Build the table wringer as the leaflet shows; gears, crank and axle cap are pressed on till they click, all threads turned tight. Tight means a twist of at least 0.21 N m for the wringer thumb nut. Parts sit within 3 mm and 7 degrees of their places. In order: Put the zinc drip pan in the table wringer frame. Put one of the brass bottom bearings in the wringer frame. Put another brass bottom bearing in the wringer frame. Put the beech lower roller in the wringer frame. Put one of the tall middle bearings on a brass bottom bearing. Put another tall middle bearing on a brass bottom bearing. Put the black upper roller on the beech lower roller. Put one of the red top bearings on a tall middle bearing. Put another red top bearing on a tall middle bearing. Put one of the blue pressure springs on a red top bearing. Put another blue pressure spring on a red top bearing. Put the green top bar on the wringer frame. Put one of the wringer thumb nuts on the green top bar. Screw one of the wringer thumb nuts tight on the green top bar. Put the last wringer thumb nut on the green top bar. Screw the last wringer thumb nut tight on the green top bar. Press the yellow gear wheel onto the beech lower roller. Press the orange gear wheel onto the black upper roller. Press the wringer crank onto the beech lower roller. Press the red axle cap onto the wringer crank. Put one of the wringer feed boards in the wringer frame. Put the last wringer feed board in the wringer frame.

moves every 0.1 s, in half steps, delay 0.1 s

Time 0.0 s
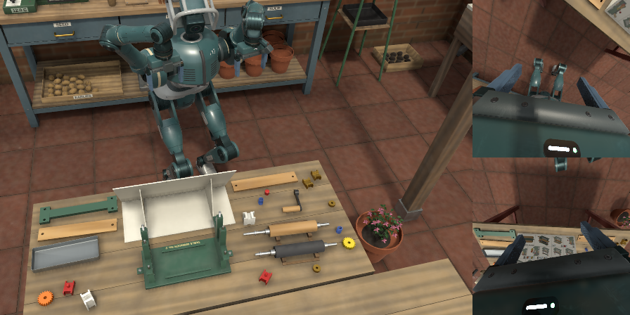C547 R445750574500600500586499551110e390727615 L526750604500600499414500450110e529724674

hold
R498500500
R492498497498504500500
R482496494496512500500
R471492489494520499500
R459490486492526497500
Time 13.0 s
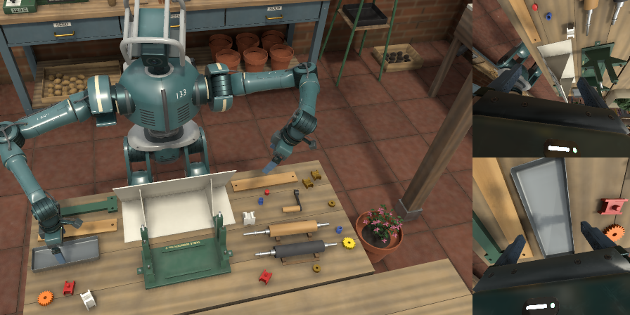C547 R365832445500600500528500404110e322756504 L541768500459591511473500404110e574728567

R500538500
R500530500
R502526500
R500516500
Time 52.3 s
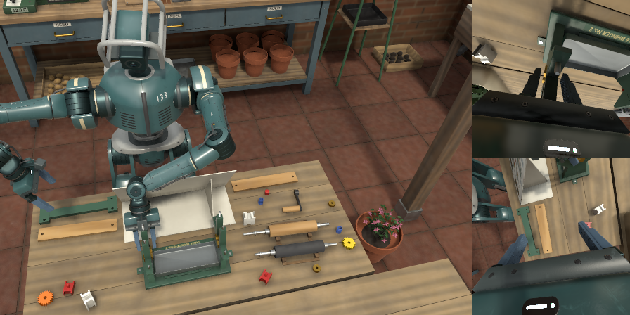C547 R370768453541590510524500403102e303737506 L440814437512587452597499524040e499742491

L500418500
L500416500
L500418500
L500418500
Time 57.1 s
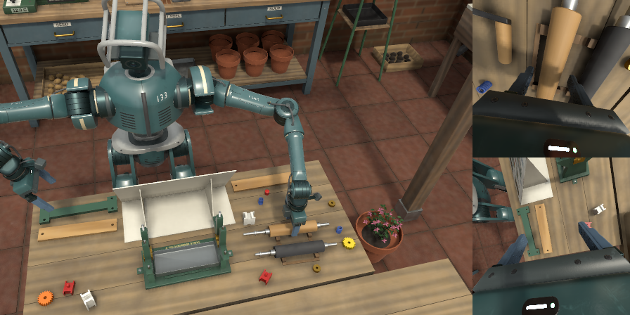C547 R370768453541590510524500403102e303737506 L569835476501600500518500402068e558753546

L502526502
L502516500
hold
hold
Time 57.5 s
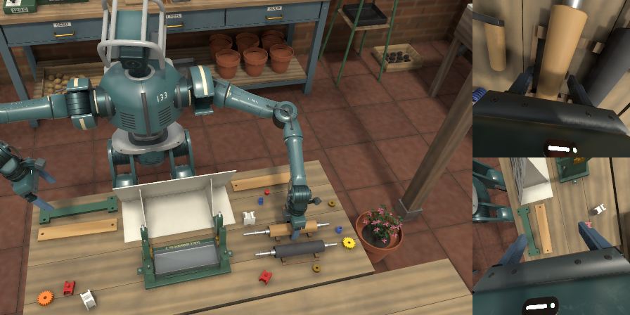C547 R370768453541590510524500403102e303737506 L569840476501600500518500402068e557756544

L500498500500500500460
L500498500500500500460
L500500500500500500460
L500500500500500500460
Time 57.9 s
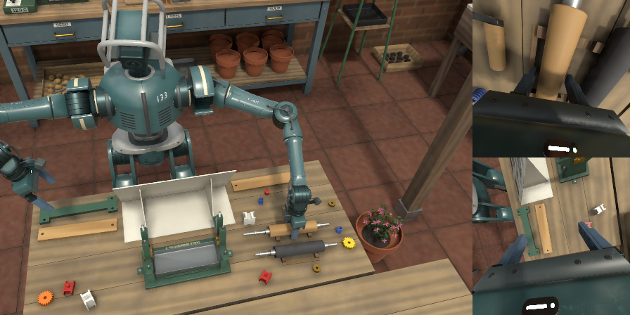C547 R370768453541590510524500403102e303737506 L569840476501600500518500402053e557756544

L500500500500500500460
L500500500500500500490
L500500500500500500490
L500500500500500500490
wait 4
L500478500
L498452500
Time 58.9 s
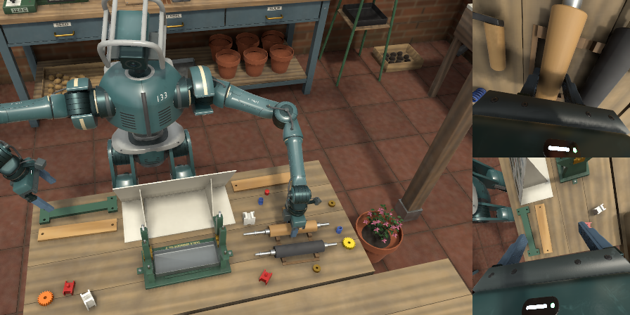C547 R370768453541590510524500403102e303737506 L569840476500600500518500402043e557756544

L492426497
L482412500
L460408500
Re500500500 L438410502e506466523
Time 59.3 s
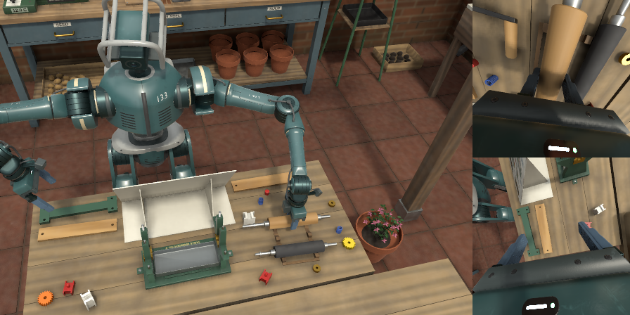C547 R370768453541590510524500403102e303737506 L567825476501600500518500402043e558751548

L417410504500498500500e504470518
L405408505e501472510
L401408507500498500500e500472504
L399410504
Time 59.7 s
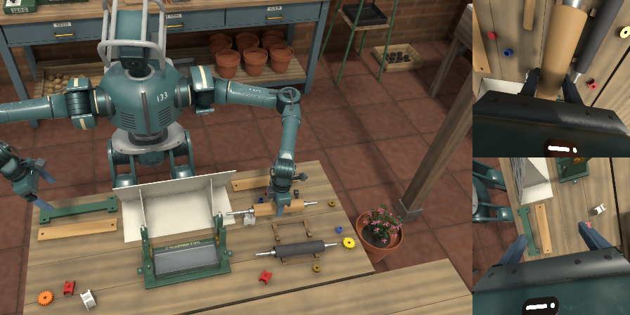C547 R370769453541590510524500403102e303737506 L549807477501600500519499402043e559745552

L399410504500498502500
L399410504
L396412498
L392418490500498500500
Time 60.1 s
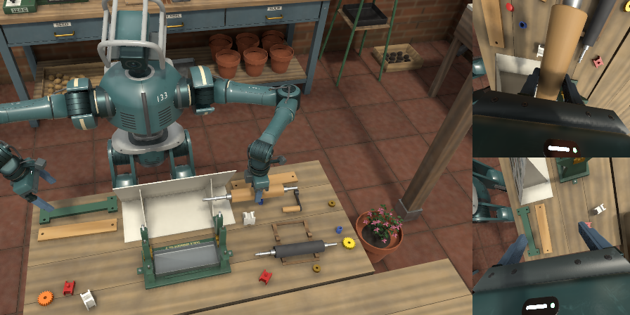C547 R370768453541590510524500403102e303737506 L529789478501600499520499402043e558740549

L388430471e467454427
L388444455
L389462437500498502500
L395478424
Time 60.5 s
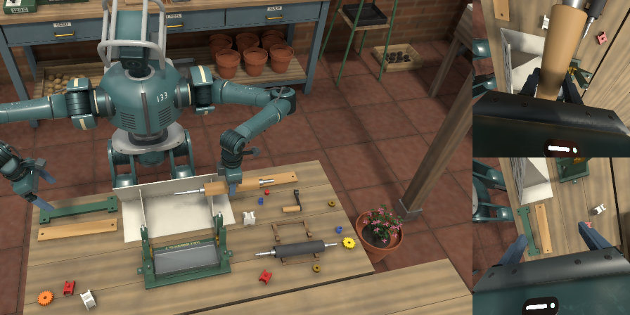C547 R370768453541590510524500403102e303737506 L506776472501600499521499402043e552731534

L400490416500498500500
L402496412500498500500
L402498410e404492412
L408504413498498500500e401494424
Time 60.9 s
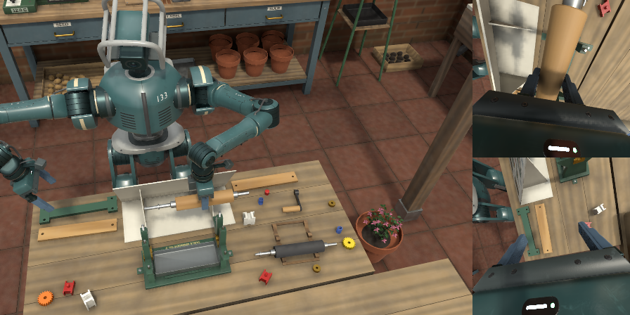C547 R370768453541591510524500403102e303737506 L487774456501600500523500403043e535728513

L426526431498498500500e419510442
L450550451e445524461
L476570474e474530477
L493580489
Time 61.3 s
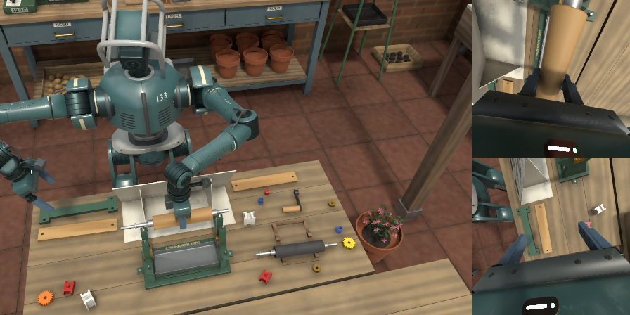C547 R370768453541590510524500403102e303737506 L470781441501600500524500403043e518729500

L500584498
L504582498
L502582500
L502578500
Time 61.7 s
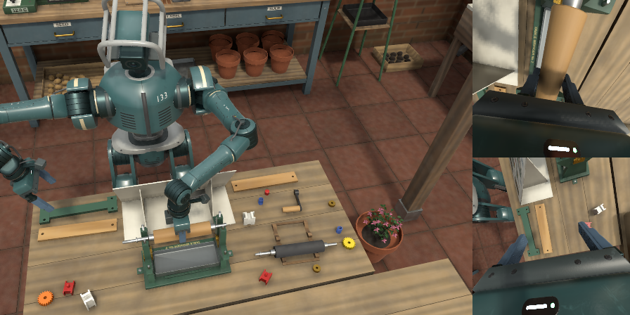C547 R370768453541590510524500403102e303737506 L470799440501600499524499403043e518737498

L500566502
L500548500
L500524500
hold
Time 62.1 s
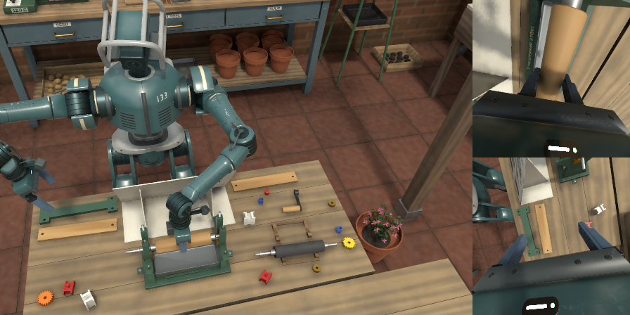C547 R370768453541590510524500403102e303737506 L470813440501600499524499403043e517745497

hold
hold
hold
L500496502
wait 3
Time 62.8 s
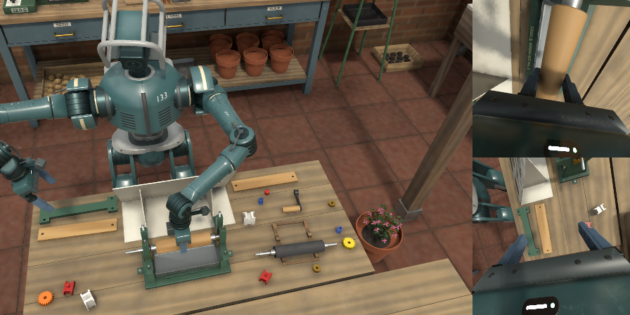C547 R370768453541590510524500403102e303737506 L470813440501600499524499403043e518745497

L502498502
L502502504500498498500
L502506504
L500508502
L500508500
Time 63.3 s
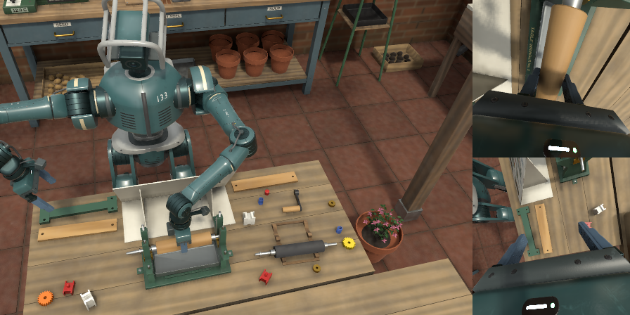C547 R370768453541590510524500403102e303737506 L470814441501600499525499403043e518746497

L500508500
L500508502
L500508502
L500508500
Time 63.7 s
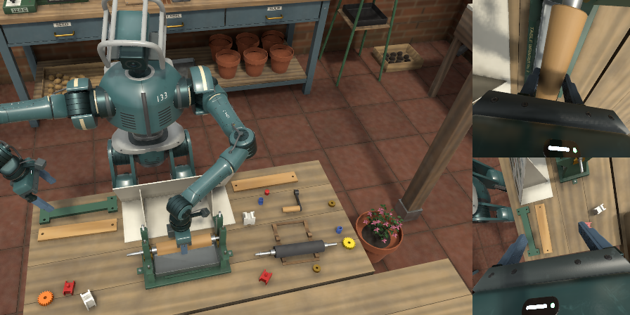C547 R370768453541590510524500403102e303737506 L470817441501600500525499403043e517747497

L500508500
L500510500
L500496500
hold
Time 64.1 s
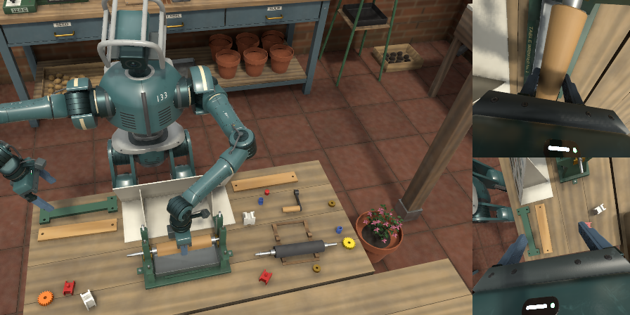C547 R370768454541590510524500403102e303737506 L470818441501600499524499403043e517748497

hold
hold
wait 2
L500500502500500500511
hold
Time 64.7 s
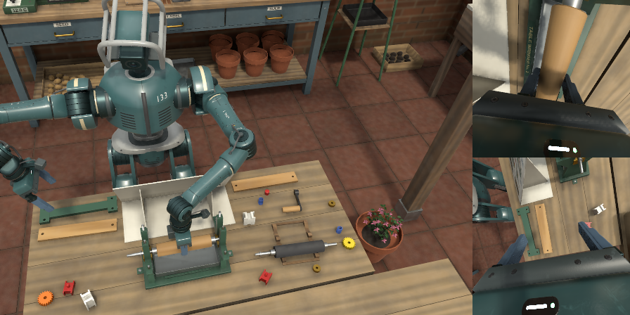C547 R370768453541590510524500403102e303737506 L470818441501600499525499403043e517748497

hold
hold
R500502498500500500460 L500500500
R505514490500508498460 L500482500
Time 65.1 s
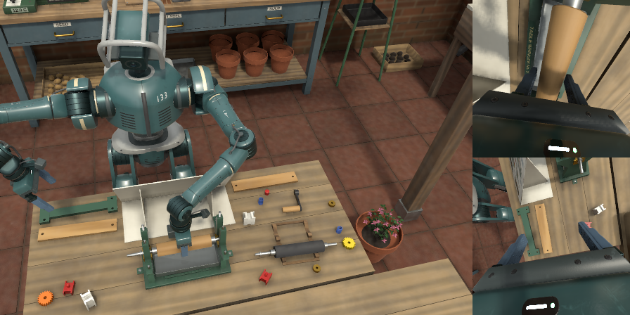C547 R370768453541590510524500403102e303737506 L470818441501600499525499403054e518748497

R512532477498518498460 L500460500
R522558458498532496462 L500438500
R530580441499544494500 L502424502
R535594429497552492500 L509418509500498502500
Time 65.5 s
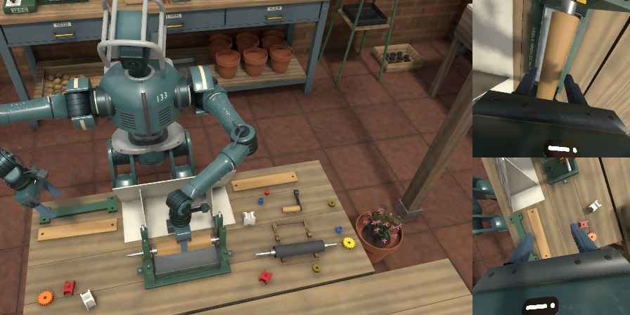C547 R374777447545589502508499400069e303738505 L470808441501600499525499403054e518744498

R535600423495556491500 L520418518498494504500
R535602423495558491500 L537416534497490508500
R535602423497560490500 L552414547495486510500
R534602421497560490500 L563412556495484514500
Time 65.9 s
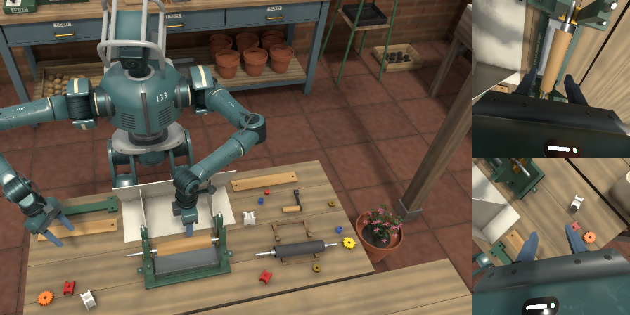C547 R381798431547587482468497405054e306739499 L476790446497600497530498405054e525736503

R534602421495558491500e544520438 L567410561493482513500
R531598425495556491500e548528438 L570416565493480515500
R529590432497552492500e550534442 L574424569493480515500
R523568448497540494500e543532454 L582440572492478517500
